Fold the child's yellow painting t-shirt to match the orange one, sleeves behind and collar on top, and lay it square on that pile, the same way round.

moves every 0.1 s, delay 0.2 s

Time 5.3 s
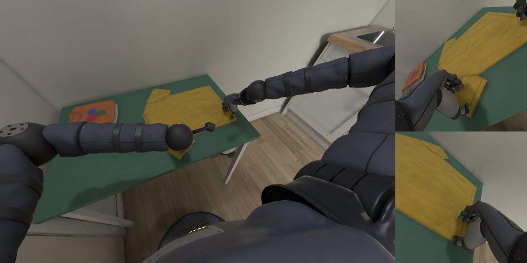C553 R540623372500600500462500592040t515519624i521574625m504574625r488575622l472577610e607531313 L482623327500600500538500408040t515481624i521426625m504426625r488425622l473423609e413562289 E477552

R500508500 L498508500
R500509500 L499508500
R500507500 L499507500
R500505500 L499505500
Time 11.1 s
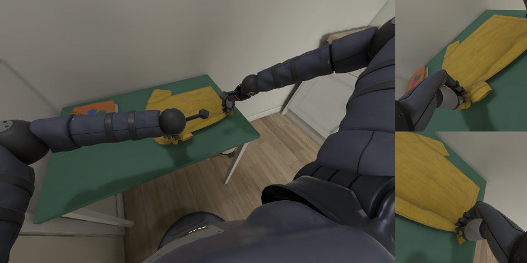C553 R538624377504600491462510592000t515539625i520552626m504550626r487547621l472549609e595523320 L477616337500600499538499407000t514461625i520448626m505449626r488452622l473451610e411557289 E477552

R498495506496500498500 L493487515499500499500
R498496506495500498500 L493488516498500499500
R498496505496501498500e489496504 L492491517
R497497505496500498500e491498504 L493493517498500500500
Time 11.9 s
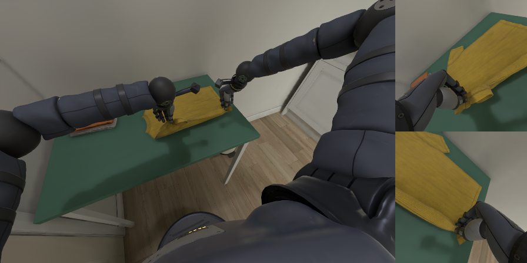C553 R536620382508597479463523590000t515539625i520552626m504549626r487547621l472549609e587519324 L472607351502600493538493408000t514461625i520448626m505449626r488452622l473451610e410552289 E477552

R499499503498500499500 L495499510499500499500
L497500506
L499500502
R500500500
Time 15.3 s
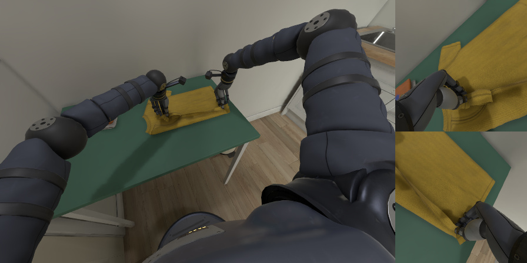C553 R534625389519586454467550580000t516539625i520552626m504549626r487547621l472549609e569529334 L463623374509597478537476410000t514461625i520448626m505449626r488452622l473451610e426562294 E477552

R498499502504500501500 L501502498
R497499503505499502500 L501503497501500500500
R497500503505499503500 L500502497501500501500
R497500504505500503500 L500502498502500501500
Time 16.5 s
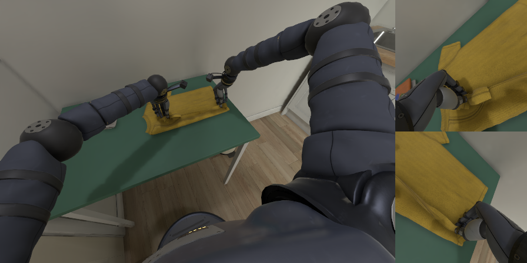C553 R532625393513594469463533587000t515539625i520552626m504550626r487548622l472550609e572526332 L463625374507598484537482409000t515461625i521448626m505449626r487452622l473451610e423563293 E477552

R499499503507501503500t500474500i501525499m500526500r501522500l501525499 L499500503504500502500t500526500i500474499m500478500r500477500
R499499503506500503500t500474500r502510498l502514498e505498498 L499499503504500502500t500526501i499478499r502489499
R499499503507500503500t500488500m500510499r502506498l502509498e505498498 L499499503504500502500t500512500i499490499m500493499r502493499l502492499e499505499
R499500502507500503500r500505499 L498500503504500501500r501495499l501495499
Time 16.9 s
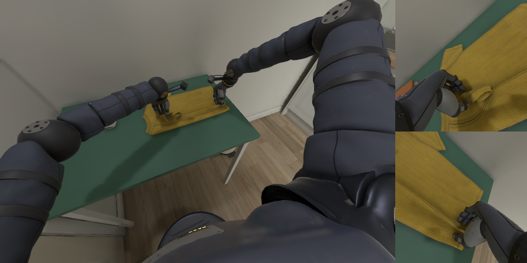C553 R531625394509597479463523590043t515518624i521577626m504576626r487575623l471578610e574524331 L463625375504599489538489408043t515482625i522423626m504425625r487425623l471423610e422563292 E477552

R499500502506500502500e502497498 L498500503504500501500
R498499503506500503500t500501500 L499499503504500502500t500499500
R498500503507500503500e498495499 L499500503504500502500
R499500503507500503500 L499500503504500502500
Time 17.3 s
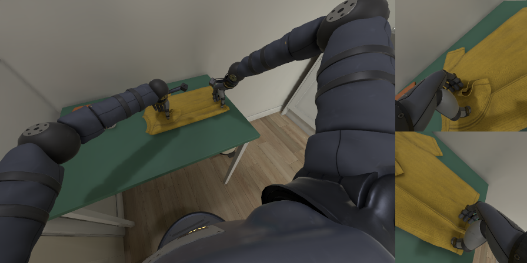C553 R531625396505599489462512592051t515514624i521579626m504579625r487580622l472582609e575523330 L462625377502600495538495408051t515486624i521420625m504421625r488420622l472418609e421565292 E477552

R499500503506500503500e498497499 L498500503504500501500
R498499503506500503500 L499500503504500501500
R498500502506500503500 L499500503504500502500
R499499502506500502500e521514498 L499500503504500502500
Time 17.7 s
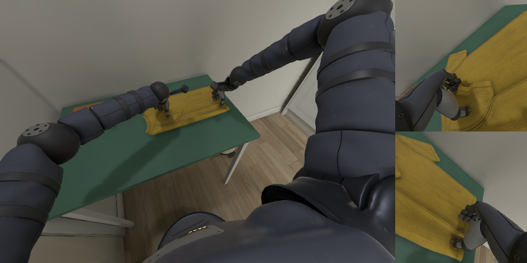C553 R530625398500600499462501592050t515514624i521579626m504579625r487580622l472582609e575521330 L461625379500600502538501408050t515485624i521420625m504421625r488420622l472418609e421565292 E477552

R501499502505501502500
Re505504500
hold
hold
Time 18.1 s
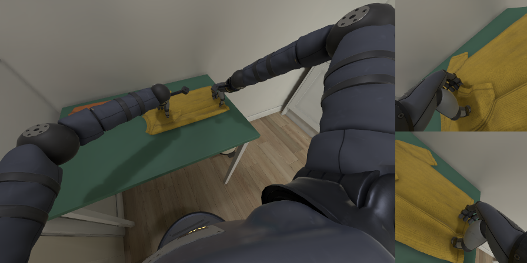C553 R529625399497600505462494593050t515514624i521579626m504579625r487580622l472582609e581526329 L461625380498600505538505408050t515485624i521420625m504421625r488420622l472418609e420565292 E477552

hold
hold
R500496501t500505500i500495500m500495500r500495500l500493500 L499497504501500501500t500495500i500505500m500505500r500505500l500505500
R498492502e495493499 L496496507503500501500
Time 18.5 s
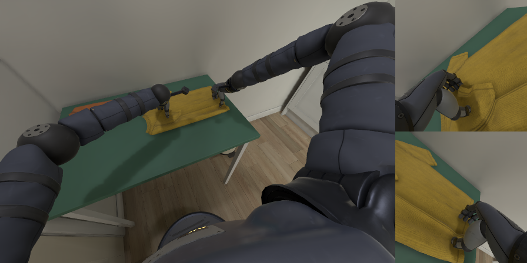C553 R530625399498600505462494592050t515514624i521579626m504579625r487580622l472582609e580525329 L461625380498600505538505408050t515485624i521420625m504421625r488420622l472418609e420565292 E477552

R498489502499499499500t500505500i500495500m500495500r500495500l500494500e495491498 L495494509504500502500t500499500i500501500m500501500r500505500l500505500
R498488501t500504500i500494500m500495500r500495500l500496500e496491498 L496493509504499502500t500493499i500503500m500501500r500505500l500505500e503504500
R498486500t500504500m500496500r500495500e500491497 L498491508503500502500t500499500i500501500r500501500l500501500e503505500
R498486499e505494496 L498490505503500501500t500495500i500503500m500503500l500499500e499503499
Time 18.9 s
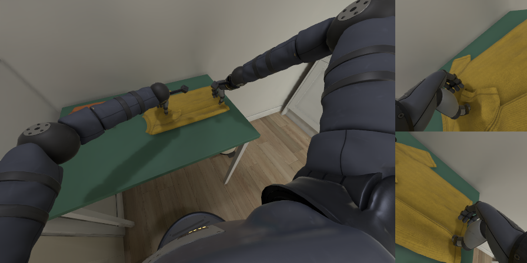C553 R529620400498600504462495592039t515520624i521574626m504574625r487574622l472575609e579522328 L459622384496599510538511408043t515482624i521424625m504424625r488426622l472424609e422565292 E477552

R496483498t500505499i500497499e507496495 L496486502t500502500i501500500m500501500
R493482497t500501500i500500499 L495484500500500500500r500499500
R491482496t500503500i500498500m500499500 L493481499498500500500
R490484495t500507499i500496500m500498500e503494496 L492481498
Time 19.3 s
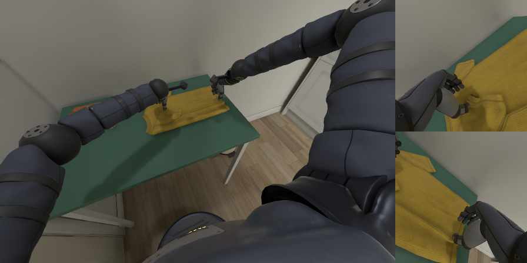C553 R527613399498600504462495592031t516524624i521569625m504571625r487570622l472573609e581519326 L458617385495599512538513408039t515480624i521426625m504426625r488426622l472423609e420565292 E477552

R489486495t500509498i500495499m500497499e507500497 L491483497499500499500
R489488495t499498500i500502500m500501500e504499498 L491484496499500499500
R489490494m500501500 L489486495
R487490493 L489488494499500500500
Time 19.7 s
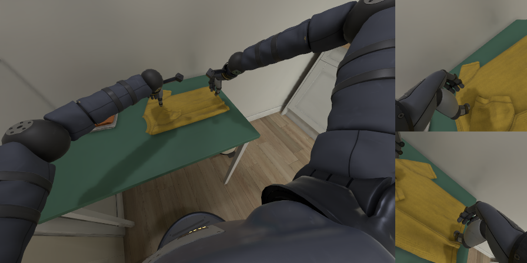C553 R523607397498600504462495592022t515530623i521566624m504569625r487570622l472573609e582517325 L454609384496599510538511408040t515481624i521425625m504426625r488425622l472423609e416561291 E477552

R487492492t500497501 L488489493
R487494491 L488490493499500500500
R488495492 L489492493
R489496492e500501501 L490494493
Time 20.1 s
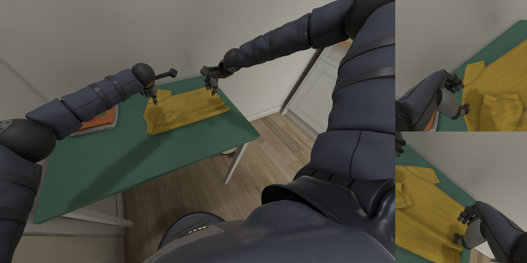C553 R517604394498600504462495592031t515524624i521570625m504570625r487570622l472573609e580515325 L449605381496599509538510408040t515481624i521425625m504426625r488425622l472423609e411559289 E477552

R490498493e503506502 L490496494
R492499495e502505502 L493497495499500499500
R495499497e500502501 L496498497
L498499499500500500500
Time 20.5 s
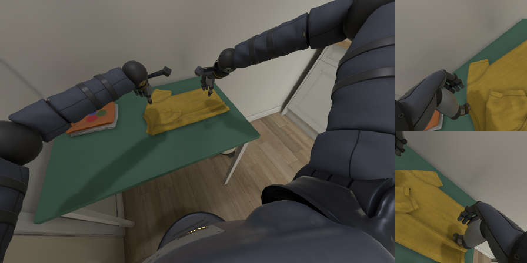C553 R513603391498600504462496592031t515524625i521570625m504570625r487570622l472573609e580516325 L445603379496600508538509408040t515481624i521425625m504426625r488425622l472423609e407558287 E477552

hold
hold
hold
B501500494
B502500483
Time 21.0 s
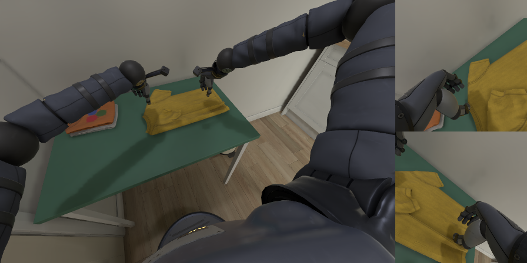C553 R512603391498600504462495592031t515524625i521570625m504570625r487570622l472573609e580516325 L444603378496600508538509408040t515481624i521425625m504426625r488425622l472423609e406558286 E477552

B503500470
R503501500 L503500501 B503500459
B504500449
L502499500 B506500440
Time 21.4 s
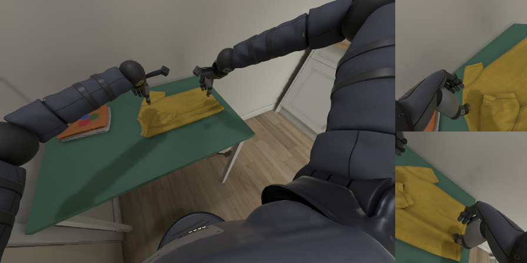C553 R513603391499600504462496592031t515524625i521570625m504570625r487570622l472573609e581516325 L445603379497600508538509408040t515481624i521425625m504426625r488425622l472423609e407558287 E477552

R501499500 B507500433
B507500428
R501500500 L501500500 B507499425
B507499423
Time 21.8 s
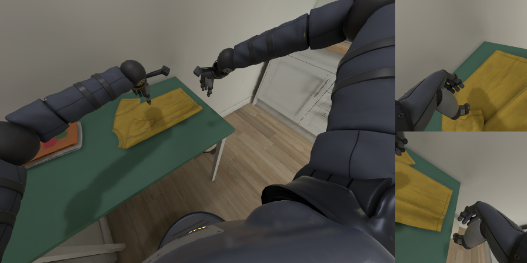C553 R513603390498600504462496592031t515524625i521570625m504570625r487570622l472573609e581516325 L445603379497600508538509408040t515481624i521425625m504426625r488425622l472423609e407558287 E477552

B507499424
B507499427
B507499431
B506499437
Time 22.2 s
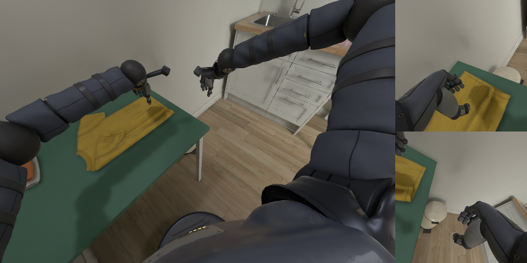C553 R513603390498600504462495592031t515524625i521570625m504570625r487570622l472573609e581516325 L445602379496600508538509408040t515481624i521425625m504426625r488425622l472423609e407558287 E477552

B505500445
B504500454
B503500464
L498500499 B502500475
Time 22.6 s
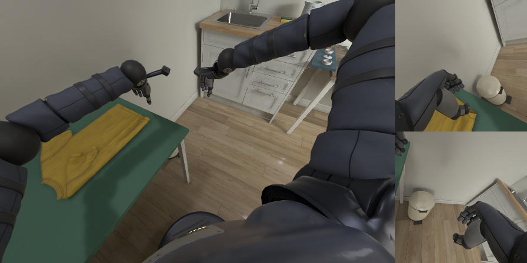C553 R513603390498600504462495592031t515524625i521570625m504570625r487570622l472573609e580516325 L445602379496600508538509408040t515481624i521425625m504426625r488425622l472423609e407558287 E477552

R498500500 B501500488
R497500500 L498500499 B506500497
B518500501
L498501501 B533500501
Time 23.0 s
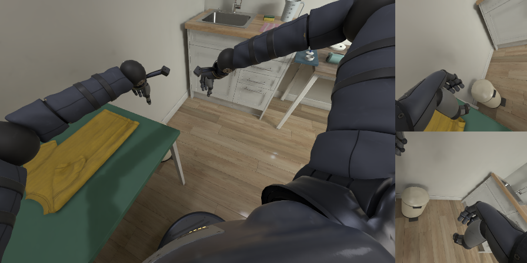C553 R512603391498600504462495592031t515524625i521570625m504570625r487570622l472573609e580516326 L444602379496600508538509408040t515481624i521425625m504426625r488425622l472423609e406558287 E477552

B543500502
B544500502
B536500501
B520500501
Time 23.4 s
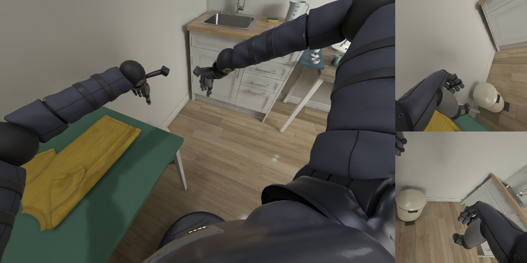C553 R512603390498600504462496592031t515524625i521570625m504570625r487570622l472573609e580516324 L444603378496600508538509408040t515481624i521425625m504426625r488425622l472423609e407558285 E477552

B506500504
R503495492 B500500512
B501500524
R498498499 L498499499 B502500536
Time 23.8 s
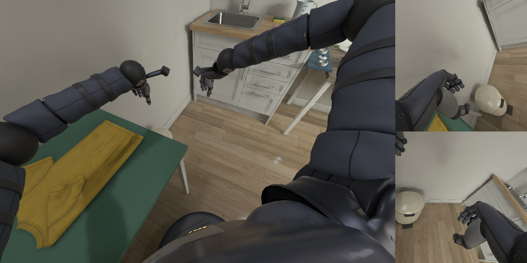C553 R513603390498600504461496592031t515524625i521570625m504570625r487570622l472573609e581516324 L445603377496600508538509408040t515481624i521425625m504426625r488425622l472423609e406557285 E477552

B504500547
R496504504 L496505503 B506500557
B507500564
L500497497 B507500570
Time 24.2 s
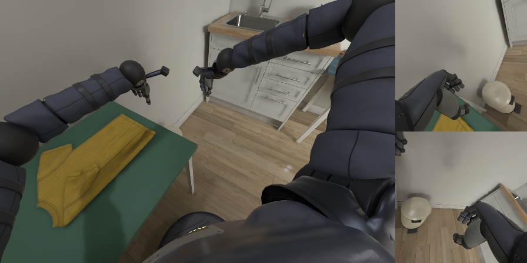C553 R512603390498600504462496592031t515524625i521570625m504570625r487570622l472573609e580516324 L444603378496600508538509408040t515481624i521425625m504426625r488425622l472423609e406558285 E477552

L499498498 B507500574
B508500577
R499501501 B508500577
B507500575
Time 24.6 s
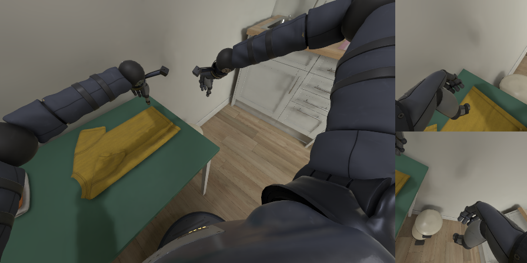C553 R512603390498600504462495592031t515524625i521570625m504570625r487570622l472573609e580516325 L444602378496600508538509408040t515481624i521425625m504426625r488425622l472423609e406558286 E477552

B507500571
B506500565
L501500500 B506500558
R501500500 B505500548
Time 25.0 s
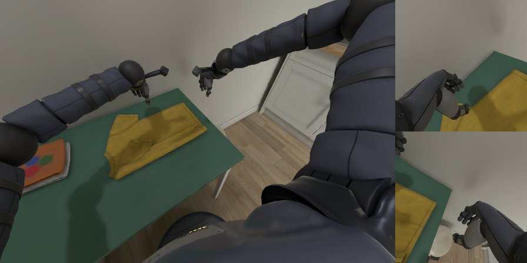C553 R512603391498600504462496592031t515524625i521570625m504570625r487570622l472573609e580516326 L444602378497600508538509408040t515481624i521425625m504426625r488425622l472423609e406558286 E477552

B504500537
R502499499 L502499500 B503500526
L502499500 B502500514
R503500500 L502499501
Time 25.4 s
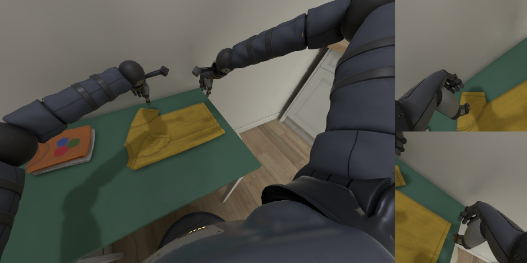C553 R512603391499600504462496592031t515524625i521570625m504570625r487570622l472573609e580516325 L444603378497600508538509408040t515481624i521425625m504426625r488425622l472423609e406558286 E477552

L502500500
hold
hold
L499500500
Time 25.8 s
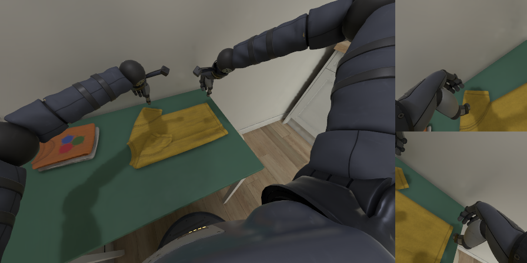C553 R512603391498600504462495592031t515524625i521570625m504570625r487570622l472573609e580516325 L444602378496600508538509408040t515481624i521425625m504426625r488425622l472423609e406558286 E477552

hold
hold
hold
hold
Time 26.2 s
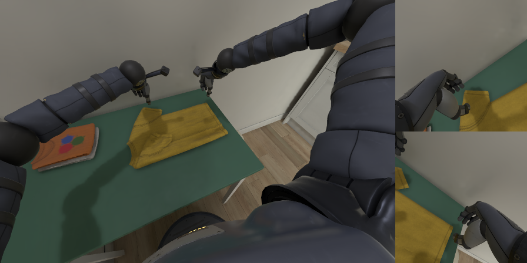C553 R512603391498600504462495592031t515524625i521570625m504570625r487570622l472573609e580516325 L444603378496600508538509408040t515481624i521425625m504426625r488425622l472423609e406558286 E477552

hold
R499503500 L498503501
R498507500 L496506503499500500500
R496509501499500500500 L494509504498500499500
R496511501 L493511505
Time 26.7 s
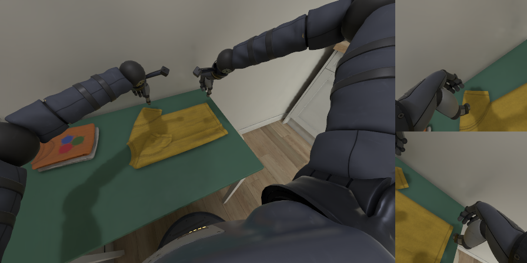C553 R512604391498600504462495592031t515524625i521570625m504570625r487570622l472573609e580517326 L443604379496600508538508408040t515481624i521425625m504426625r488425622l472423609e407558287 E477552

R496512501499500499500 L493512505498500499500
R496514501499499499500 L493513504498499499500
R496514502 L494514505498499499500
R496516501499500500500 L493516505498500499500
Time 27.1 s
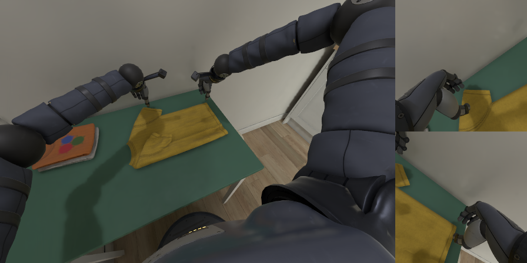C553 R510610391499600502461497592031t515524625i521570625m504570625r487570622l472573609e576519328 L441609381498600505539505408040t515481624i521425625m504426625r488425622l472423609e408561287 E477552

R496516501499500500500 L494516504498500499500
R497517501499500499500 L494516503498499499500
R499516501499500499500 L496517502
R499516501 L497517502499500499500
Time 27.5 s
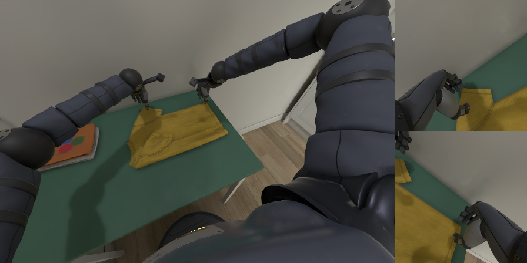C553 R509617392500600501461499592031t515524625i521570625m504570625r487570622l472573609e573523331 L438616383500600501540501408040t515481624i521425625m504426625r488425622l472423609e410564288 E477552

R499516500 L497516501
R499515500 L497516500
R500513500 L498514500
R500512500 L499512501e503502501
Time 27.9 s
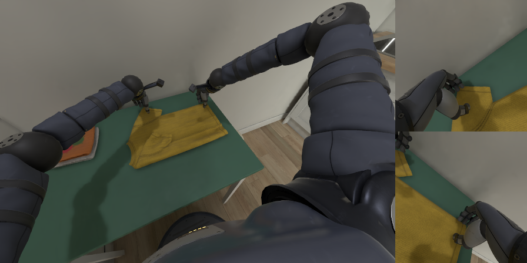C553 R508624392500600500461500592031t515524625i521570625m504570625r487570622l472573609e571527333 L437624383501600500540500408040t515481624i521425625m504426625r488425622l472423609e411568287 E477552

R500509500e493501502 L500511500
R500508500e489498502 L500508500
L500505499
L500501500
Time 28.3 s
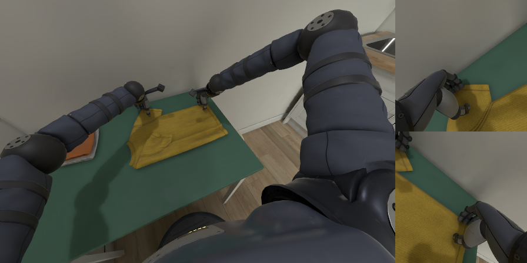C553 R508628392500600500461500592031t515524625i521570625m504570625r487570622l472573609e568528334 L436628383500600500540500408040t515481624i521425625m504426625r488425622l472423609e412570287 E477552

hold
hold
L500500500
R500501500 L500501500
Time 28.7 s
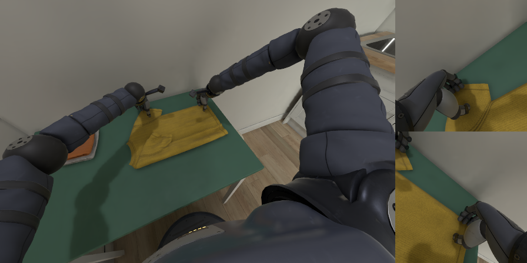C553 R508629392500600500461500592031t515524625i521570625m504570625r487570622l472573609e568528334 L436629384500600500540500408040t515481624i521425625m504426625r488425622l472423609e412570288 E477552

R500503500 L500503500
R500504500 L500503500
L500503499
R500503500 Li499500500
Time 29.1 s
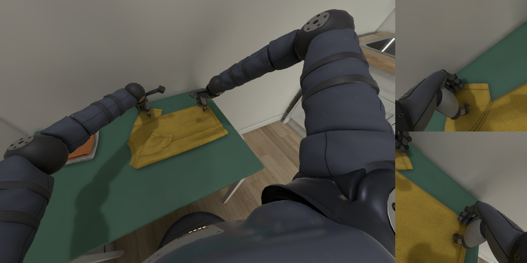C553 R508629392500600500461500592031t515523625i521570625m504570625r487570622l472573609e568529335 L436629384500600500540500408040t515481624i521426625m504426625r488425622l472423609e412570288 E477552

L500503500
L500504500m501500500
L500504500499500500500
Rt501499500
Ri500501501m500501501 Lt500500501
hold
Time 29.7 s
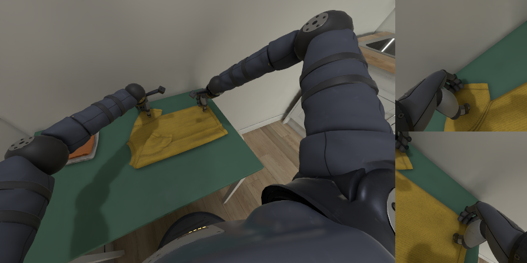C553 R508629392500600500461500592032t515523624i521570625m504570625r487570622l472573609e568529335 L437630384500600501539500408040t515480624i521425625m504426625r488425622l472423609e413571288 E477552

hold
R500503500i500501500
Lt500501500i500501501
Rt501504500i500495500m500496500r500496500l500495500 Lt500495500i500504501m499504501r500504500l500505500
R501503498t500505500m500495500r500495500 L500505498t500494500i500505500r500505500
R502503497i500494500m500494500r500495500l500495500 L501505496i500507500m500505500r500505500l500506500
R502504496t500504500i500493500m500494500r500495500l500495500 L501504495t500494499i500508499m500506499r500505500l500505500
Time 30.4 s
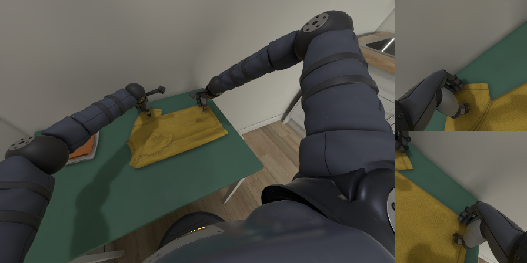C553 R508629392500600501461499592027t515526624i521567626m504567626r487567622l472569609e569529335 L437629384500600501539501408035t515478625i521427626m504428626r488428622l472427609e412570288 E477552

R502504495t500504500i500493500m500494500r500495500l500495500 L501505495t500495500m500506500r500505500l500505500
R502504495t500504500i500493500m500494500r500495500l500495500 L502505495t500495500i500507500m500505500r500505500l500505500
R502504495t500503500i500493499m500494499r500495500l501495500 L501504495m500505500r500505500l500505500
R503504495t500503500i500493499m500494499r500495500l501495500 L501505495t500496500i500505500m500505500r500505500l500505500
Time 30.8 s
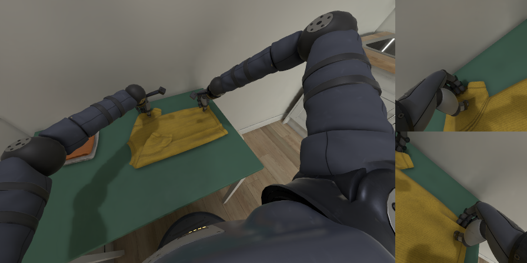C553 R509629390500600501461499592014t515531624i521560626m504560626r487561622l472563609e570530334 L438629382500600501539501408021t515470624i521435625m504435625r488434622l472433609e411571287 E477552

R503504495t500503500i500493499m500495500r500495500l500495500 L501505495t500496500i500507500m500505500r500505500l500505500
Rt500503500i500495500m500496500r500495500l500496500 L502505495t500496500m500505500r500505500l501505500
Rt500503500i500495500m500496500r500495500l500496500 L502505495t500496500i500506500m500505500r500505500l501505500
R500503499t500503500i500495499m500495500r500495500l500495500 Lt500496500i500507499m500505500r500505500l500505500
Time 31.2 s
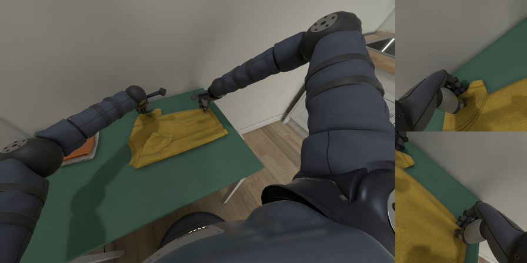C553 R510629389500600501461499592003t515536624i521553626m504554625r487556622l472558609e572530334 L438629380500600501539501408009t515466624i521441626m504440625r488440622l472439609e409571286 E477552

Rt500504500i500494498m500495500r500494500 Lt500496500i500507499m500505500r500505500l500505500
R500504499t500505500m500495500r500494500l500495500 Lt500495500i500507499m500505500r500505500l500505500
Rt500502499i500498499m500499499l500495500 Lt500494500i500506499m500505500r500505500l500505500
Rt501514495i499492497m500496497 Lt500493500i500506499m500505500r500505500l500505500
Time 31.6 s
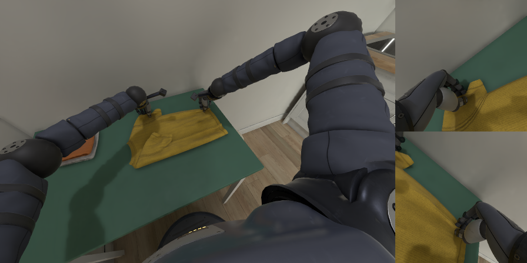C553 R510629389500600501461499592000t515536625i521551626m504551626r487549622l472552609e572529334 L439629380500600501539501408001t515463625i521447626m504446625r488446622l472445609e409571286 E477552

Rt503526490i498485495m501492496 Lt500495499i500501499m500505500r500505500l500505500
Rt504533485i497481492m501490495 Lt500490497i500506498m500502499
L499505499t502478491i499513495m501506497
Ri497481491m501491495 Lt503466485i498518492m501508495
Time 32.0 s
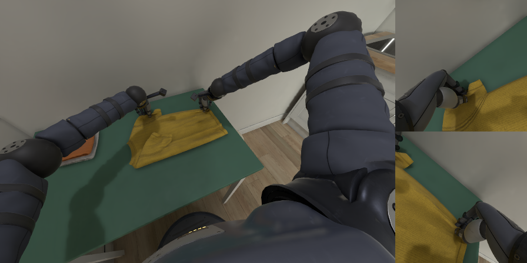C553 R510629389500600501461499592000t515537625i522550626m504549625r487547622l472548609e572530334 L438629380500600501539500408000t515463626i521448626m504450626r488452622l472451609e409571286 E477552

Rt504532485m501491496 Lt504463482i497520491m501509495
Li497519491
Rt504532485 Lt505465483
hold
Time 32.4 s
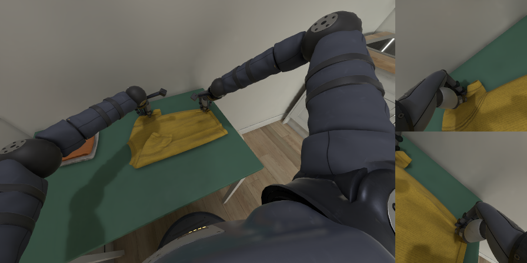C553 R510629389500600501461499592000t515538624i521551626m503548625r487547622l472548609e572529334 L439629379500600500539500408000t514460625i522449626m504450625r488453622l472451609e409571286 E477552

hold
R500501501e498498500 L499499499
R501498500500499500500e500496499 L499493498500499501500
R500496499501499501500e504498498 L500488497501499501500
R501495498502500501500e507500498 L501486496502500501500
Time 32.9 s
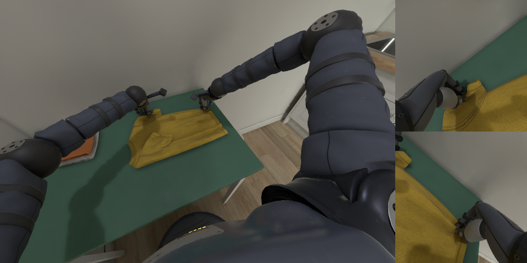C553 R510629388500600500460500592000t515539624i521551626m502548625r487547622l472548609e572529333 L439628379500600500540500408000t514460625i521448626m504449625r488453622l472451609e408570285 E477552

R501494498503500501500e507500498 L502485496502500501500
R501493499503500501500e508500498 L502485495502500501500
R501494498502500501500 L502486494502500501500
R501495497502500501500 L503486493502500501500
